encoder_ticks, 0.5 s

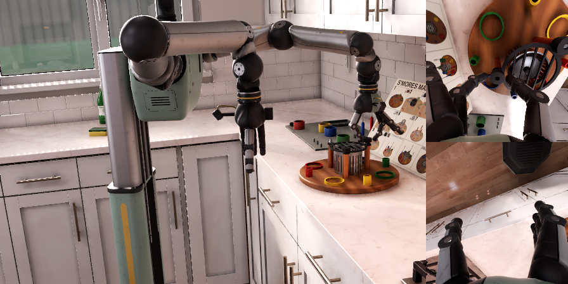R joints 156 74 -146 140 -85 17 59, 338 -359 192, 0 0 -100, 0 100 0, 126, tips 0 -75 145, 23 74 147, 0 74 147, -23 74 147. L joints 99 -7 -120 36 -79 30 150, 681 50 133, 0 1 -100, -96 -29 -1, 32, tips 0 25 145, 23 -102 129, 0 -24 147, -23 -103 129. Torso joints 825. Base. Camera 455 -1612 573, -16 95 -26, 99 15 -7
3828,2890,387,3646,1086,2236,2720,126,0,-75,145,23,74,147,0,74,147,-23,74,147,3179,1971,679,2453,1152,2393,3750,32,0,25,145,23,-102,129,0,-24,147,-23,-103,129,825,0,0,2048

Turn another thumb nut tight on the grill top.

3829,2889,387,3646,1086,2237,2720,126,0,-75,145,23,74,147,0,74,147,-23,74,147,3204,1972,612,2498,1207,2452,3744,0,0,10,140,23,-99,132,0,-1,138,-23,-98,133,824,0,0,2048
